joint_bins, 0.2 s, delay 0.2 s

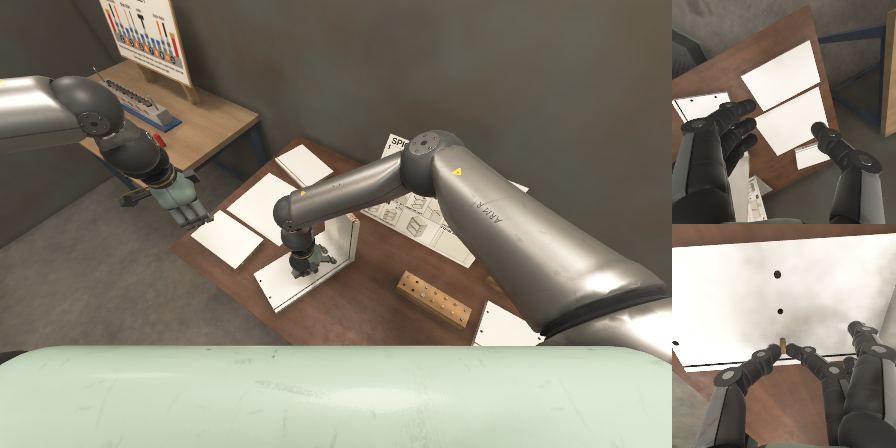R joints 81 -10 -122 80 -61 -6 -125, 416 85 49, 2 -3 -100, 60 -80 4, 3, tips 0 -12 145, 23 78 145, 0 9 147, -23 80 145. L joints 120 62 -127 120 -71 -7 -9, 495 358 277, 23 9 -97, 87 44 24, 64, tips 0 41 145, 23 -40 147, 0 -40 147, -23 -39 147. Torso joints 843. Base. Head 0 57. Camera 125 3 776, 54 0 -84, 0 -100 0

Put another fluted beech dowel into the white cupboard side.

126 129 130 127 126 126 126 0 128 128 128 128 128 128 128 128 128 128 128 128 128 128 128 128 128 128 128 128 128 128 128 128 128 128 128 128 128 128 128 128 128 128 128 128 128 128
